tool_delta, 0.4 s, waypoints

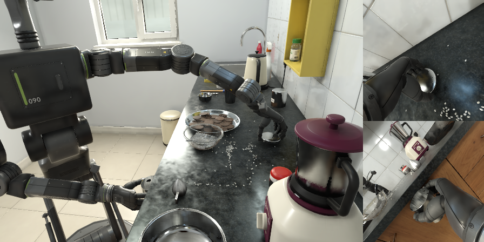R -138 556 655, 84 9 54, 54 0 -84, 68, tips 15 6 124, 21 88 125, 4 89 125, -12 89 121, -28 89 109. L 331 476 819, -2 100 1, -100 -2 -8, 72, tips 14 -2 124, 22 -89 125, 4 -89 125, -13 -82 121, -28 -84 109. Camera 1410, -3 42 91, 100 6 0

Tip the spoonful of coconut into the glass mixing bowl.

R500500500500500500485t501523498i500489500m501494499r500496500l500500500 L498486507501501500485t502469498i499518499m500509499r500503499
